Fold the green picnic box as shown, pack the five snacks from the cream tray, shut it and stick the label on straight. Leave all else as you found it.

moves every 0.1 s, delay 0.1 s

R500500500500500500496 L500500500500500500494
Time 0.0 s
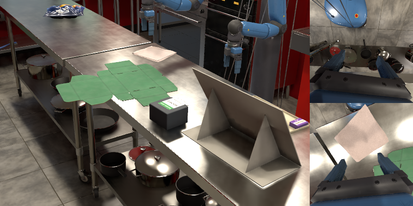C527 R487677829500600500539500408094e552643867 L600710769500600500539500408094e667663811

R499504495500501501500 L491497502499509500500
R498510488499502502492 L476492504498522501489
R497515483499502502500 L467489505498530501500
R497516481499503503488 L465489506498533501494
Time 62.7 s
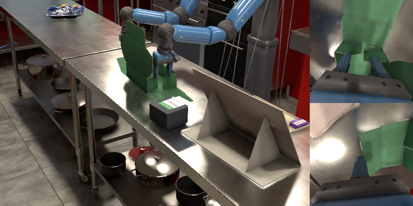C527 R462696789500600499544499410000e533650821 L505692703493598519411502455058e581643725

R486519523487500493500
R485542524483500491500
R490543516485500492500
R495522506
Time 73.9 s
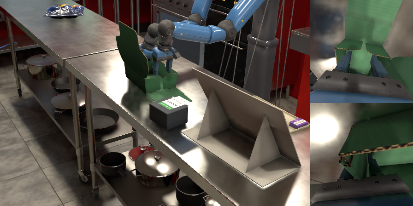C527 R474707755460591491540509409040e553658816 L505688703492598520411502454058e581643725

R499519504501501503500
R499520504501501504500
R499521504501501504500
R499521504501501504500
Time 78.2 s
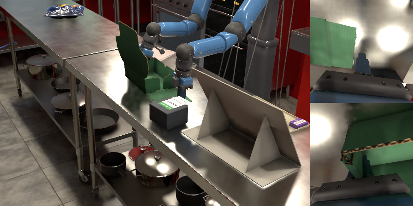C527 R474706753464591482545500411013e553659818 L526704658496600503544504410000e588640709

hold
R499506500
hold
L500501500
L500500500
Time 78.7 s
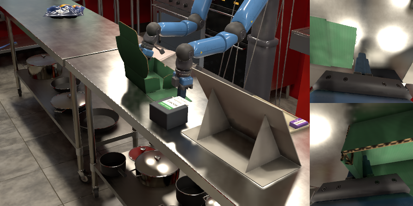C527 R474706753464591482545500411013e553659818 L526704658496600503544504410000e588641709

hold
hold
hold
R500503504 L502501507500500499500
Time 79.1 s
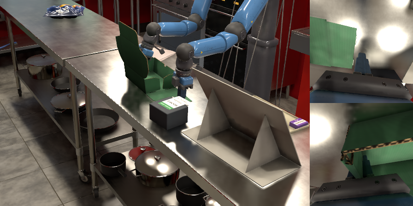C527 R474706753464591482545500411013e553659818 L526704658496600503544504410000e588641709

R502501508 L504501514501500498500
R504501513 L505500516
R505501515 L505499513500500499500
R505501514 L504500510500499499500
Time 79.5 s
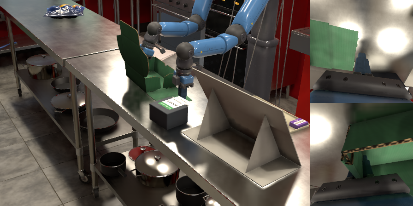C527 R475706756463591481544500410013e555660820 L527704663498600503544504410000e590644712

R504502510500500501500 L502500506
R502504505
R500506501
hold
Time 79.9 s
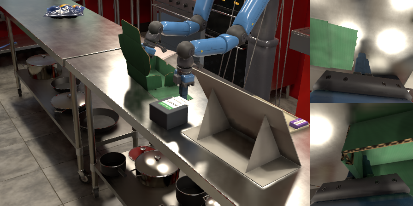C527 R477706759463591482544500410013e558661823 L528704665498600503545504411000e591646714

R500506501
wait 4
L500499500
hold
L500500500
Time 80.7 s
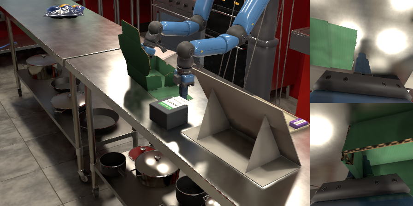C527 R477706759464591482544500410013e557661823 L528704665498600503545504411000e591646714

hold
hold
L498507501
L496513503499501499500
L495516504
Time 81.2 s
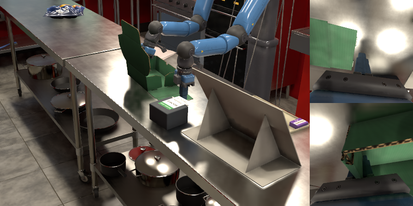C527 R477706759464591482544500410013e557661823 L528705665498600503545504411000e591646714

L495514504
L498509502
L499505501
L498505504
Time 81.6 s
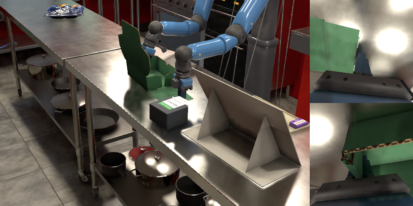C527 R477706759464591482544500410013e557661823 L527710667499600502544502410000e590645714

L496504507
L495505510
L495501511
L494486512
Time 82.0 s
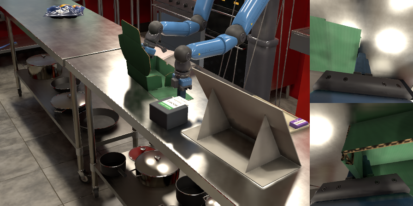C527 R477706759464591482545500411013e557661823 L526710668499600501544501410000e590645715

L492468513
L488461523
L487467527
L496485508507501503500
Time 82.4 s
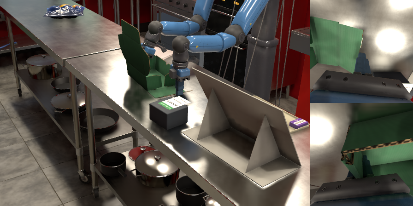C527 R476706760463591482544500410013e557661823 L524698673499600501545501410000e589646718

L508504483512501505500
L512525474514500507500
L509541479515500507500
L506537488512500506500
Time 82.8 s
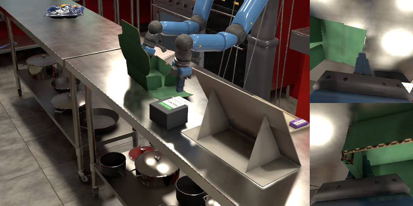C527 R477706760464591482545500410013e557661823 L525699670493599515543516411000e590644712

L502517495
L499503499501500501500
hold
hold
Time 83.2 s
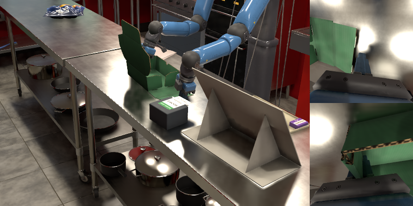C527 R477706760464591482545500411013e557661823 L527708667488596526542528414000e591641707

L498500504503500501500
L497498509506499503500
L497498508505499503500
L497498507505500502500
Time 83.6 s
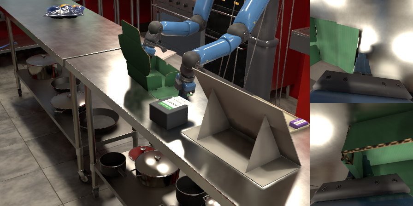C527 R477706760464591482545500411013e557661823 L526708669486594530542533415000e591641707

L495495508511500505500
L493492513518500509510
L489493521520500510509
L486493528519501508533
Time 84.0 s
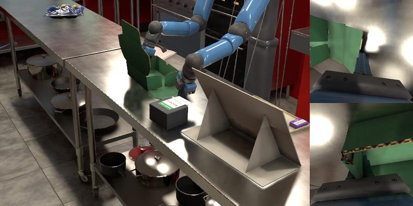C527 R477707760464591482545500410013e557661823 L525705672478587544539549422000e592639703

L488489522512500505500
L492486515505500502540
L494486513502500501540
L493486513502500501540
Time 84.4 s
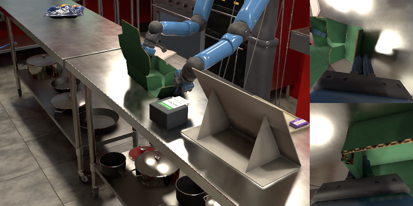C527 R477707760464591482544500410013e557661823 L521700681471576559534565432014e591638703

L492487515502500500540
L490486519502500500535
L486486527
L482487534501500501505
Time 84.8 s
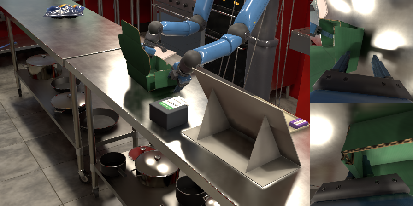C527 R477706760464591482544500410013e557661823 L517694687470574561533568434072e591642707

L481490536500500500500
L482494534498500499492
L483500533494500498500
L483506530489500497491
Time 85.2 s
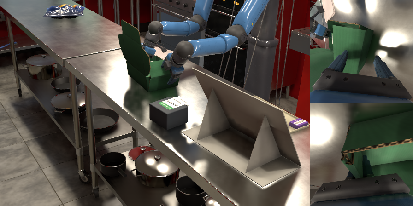C527 R477706760464591482544500410013e557661823 L510689702470574560533567434078e591646715

L485516522481500498500
L488525512475499501491
L491529503472497505500
L493529496469495507484
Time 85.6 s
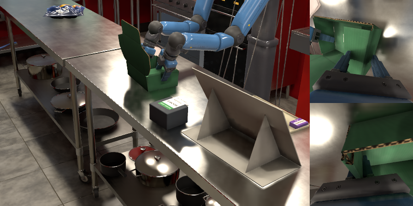C527 R477707760464591482545500410013e557661823 L504695712471588539535547419060e591651727

L496524492466492506500
L498518493467491505490
L499510492478493503478
L501506493492497501490
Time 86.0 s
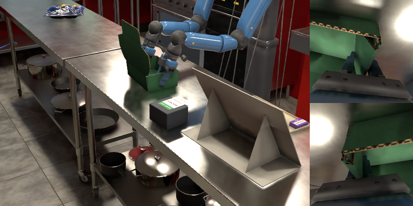C527 R477706760463591482544500410013e557661823 L503703710462592490542508409037e600658739

L501505495498500500490
L502505494499500499490
L501504495500499499490
L500503496500499499472
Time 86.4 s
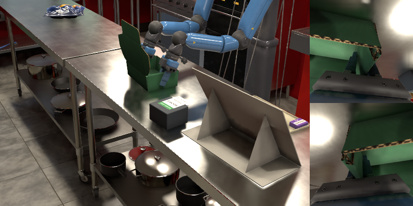C527 R477706760463591482544500410013e557661823 L503704708462591482544501410028e602659740

L500502496
hold
hold
hold
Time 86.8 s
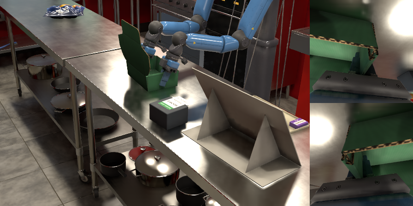C527 R477706760463591482544500410013e557661823 L504705707462591482544501410014e602659740

hold
L499502499500500500500
hold
hold
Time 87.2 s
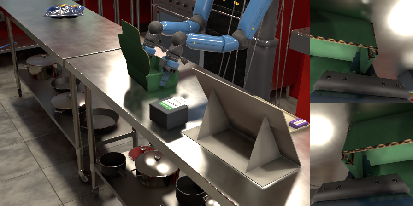C527 R477706760463591482544500410013e557661823 L504705707462591482544500410013e602659740

hold
hold
L499505500501500500507
L499509500
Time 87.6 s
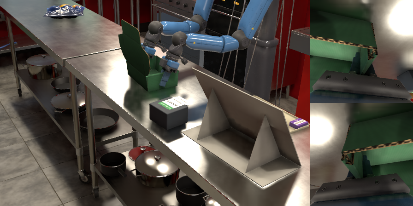C527 R477706760463591482544500410013e557661823 L504705707462591481544500410012e602659740

L499512500
L499515499
L499518499500500500507
L499520500
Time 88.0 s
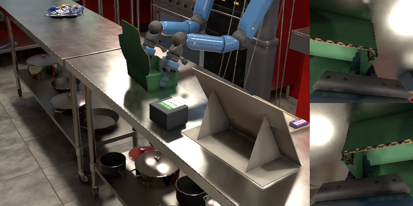C527 R477706760463591482544500410013e557661822 L504705707461590481544501410014e602659740

L499518500501500499500
hold
hold
R499505498499500501505 L499512500501500500504
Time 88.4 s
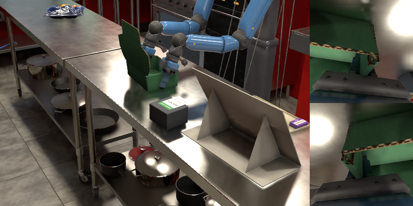C527 R477706760463591482544500410013e557661822 L504706707462591481544500410014e602659740

R498503499499500501510 L500508500501500500510
R498502499499500501506 L500504500500500500506
R498501500 L500500500
hold
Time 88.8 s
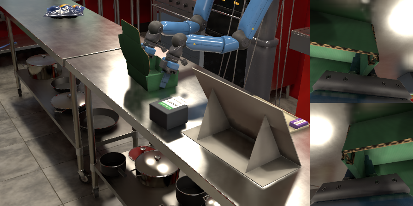C527 R477706760463591482544500410023e558661823 L504706707462591481544500410013e602659740

hold
R498504500 L500504500
R498507500 L500507500
R498510500 L500509500
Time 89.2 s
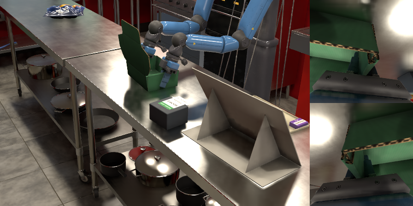C527 R477706760463591481544500410019e558661823 L504706707462591482544500410020e602659740

R498512501 L500511499
L500511499500500500500
R498511501
hold
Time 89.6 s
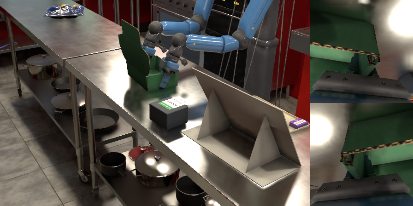C527 R477707760463591481544499410019e557661823 L504706707462591482544501410020e602659740

hold
hold
R498509500 L500508499499500501510
R498507500 L500506499499500501525
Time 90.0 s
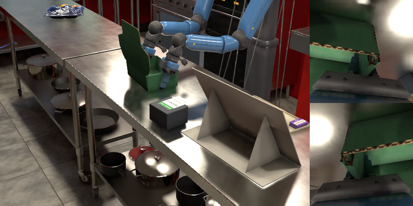C527 R477707760464591481544499410019e557661823 L504707707463591483544501410020e601659740

R497506500 L500502500
R497505500 L498498501502501501531
L494493507516506500500
L490485511529510498511
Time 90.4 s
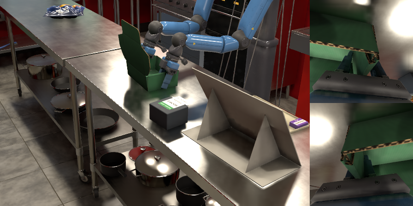C527 R477707760464591482544499410019e557661823 L504706708463591484543502410058e602659740

L493475507530510494500
L500468503524510491500
L505461501514512491500
L505457499505515493500
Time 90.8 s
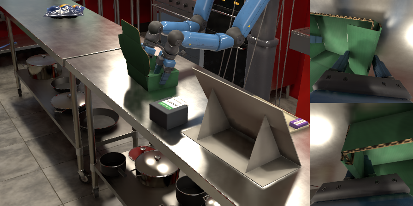C527 R477706760463591482544500410019e558661823 L502696711471592526532535412069e591652730

L503462499500517497500
L501473500497520500500
L498483502494527503500
L496490505490534506497
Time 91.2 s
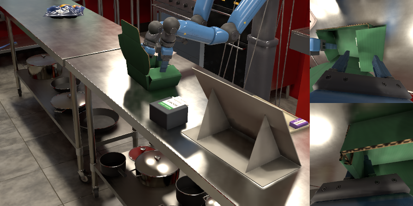C527 R476706760463591481544499410019e557661823 L505681711483593533511535407069e584646725

L495494507488538508500
L495496508488541509500
L495499506489541509500
L495503505491539508496
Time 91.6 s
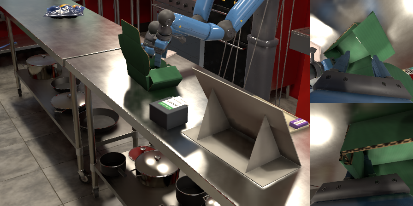C527 R476706759463591482544500410019e557661823 L503677714489596525455518412066e580644728

L496508504494539507500
L496511504496537505500
L497508502497522503500
L498503501499508501500
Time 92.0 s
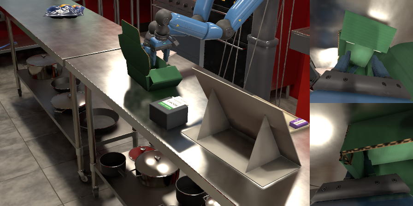C527 R476706759463591482544500410019e557661823 L502680716492598521413503451062e579643730

L499501500500501500500
hold
L499503500
L499515501
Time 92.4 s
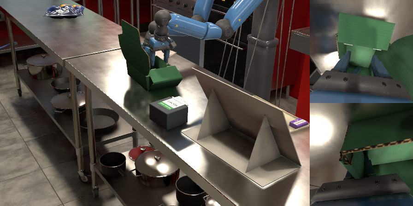C527 R476706759463591482544500410019e557661823 L502680716493598520410502457062e579643730

L499525500
L502520493
L506508485500500500497
L510504478
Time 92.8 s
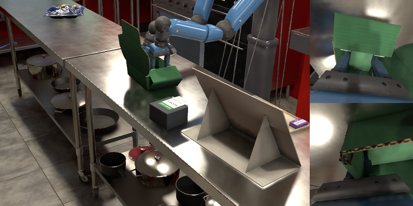C527 R476706760463591482544500410019e557661823 L502688715493598520410502457062e580644730

R498505501 L511505475500500500494
R498504501 L506506483
R498503501 L501506495500500500489
R498502501 L499505501
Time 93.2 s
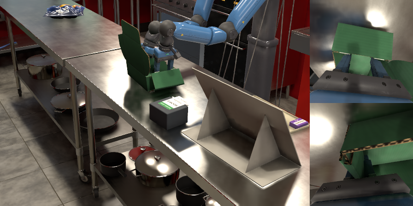C527 R476706760463591482544500410019e557661823 L507689707492598520410502457056e583645727

R498500500 L499505501500500500496
R498499500 L499506501
R498499500 L500507501
hold
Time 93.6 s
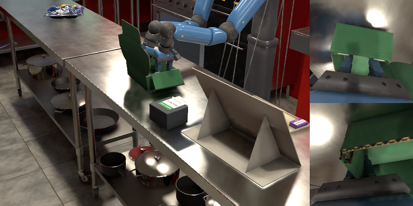C527 R476706760463591482544500410019e557661823 L506691707492598520410501457047e583646727

R498500500500500501481
hold
hold
hold
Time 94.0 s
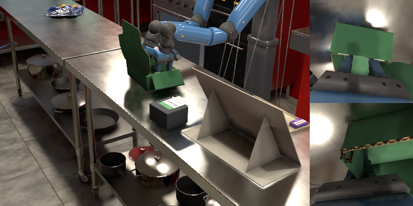C527 R476706760462591482544500410014e558661823 L506691707491598520410501457047e583646727

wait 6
R498501498
R497501497
hold
hold
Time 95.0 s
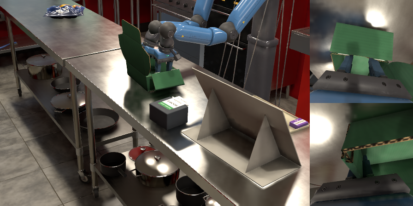C527 R476706759462591481545500411013e557661823 L506691707491598520410501457047e583646727

R498502498500501500507
R498505498 L500506500
R499508499 L500506500500500498500
R500511499
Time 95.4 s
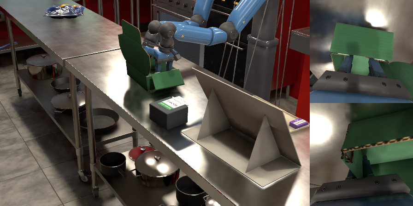C527 R476706759462591481545500411013e557661823 L506691707491598520410501457046e583646727

R500515499
R501518499
R501520499500500499507
R501520499
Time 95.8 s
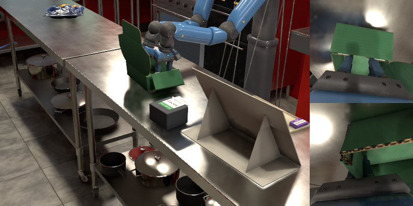C527 R476706759462591481545500410014e557661822 L506691707491598519410501457046e583645727

hold
hold
hold
hold
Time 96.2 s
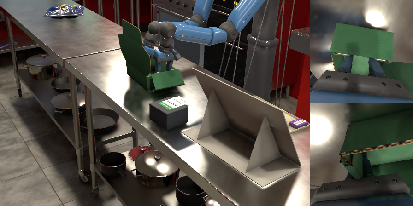C527 R476707759463591481544500410014e557661822 L506691707491598519410501457046e583645727

hold
hold
hold
hold
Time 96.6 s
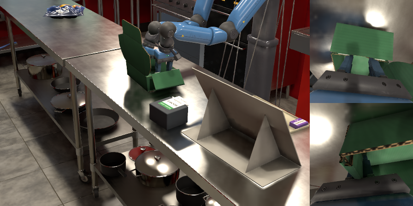C527 R476707759463591481544500410014e557661822 L507691707491598520410501457046e583645727

hold
hold
hold
hold
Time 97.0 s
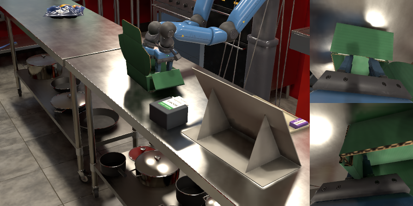C527 R476707759463591481544500410014e557661822 L507691707492598520410501457046e583645727

hold
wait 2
R500512499500500501492 L499507500
R499506498500500501510 L499508501501499499500
R498501498500500501503 L499509501
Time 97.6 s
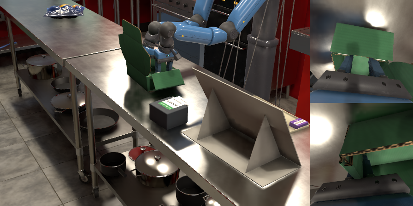C527 R476707759463591482544500410014e557661822 L507691707492598520410501457046e583645727

R498496498 L500510501500499499495
R498496497499500501500 L501511501
L501512501500500498490
R498501499
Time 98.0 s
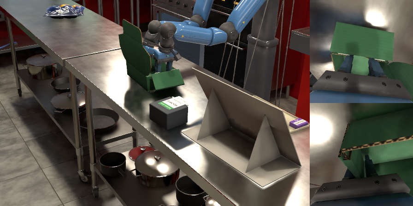C527 R476705759463591481544500410023e557661822 L506691707491598520410501456043e584646727

L501510500500500499496
L501510501
R500501499500500500492 L502510501
hold
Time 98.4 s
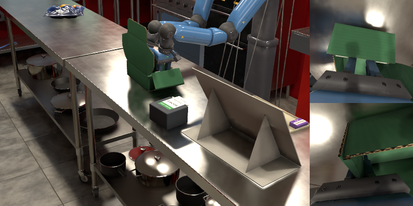C527 R475705759462591481544500410017e557661822 L506692707491598519410501456030e584646727

R500501499500500500493
R500501499500500500493
R500501499500500500493
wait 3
R499504499500500500507
R499508499 L502510501501500498503
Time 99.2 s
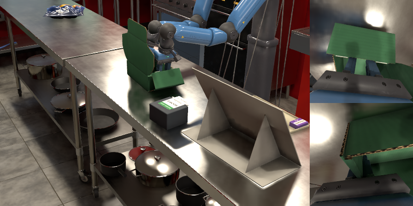C527 R475705759462591481545500411013e557661822 L506692707491598519410500456030e584646727

R499511499 L502509501
R499515499 L502509501501500498504
R499518499500501499507 L502509501
R500519499
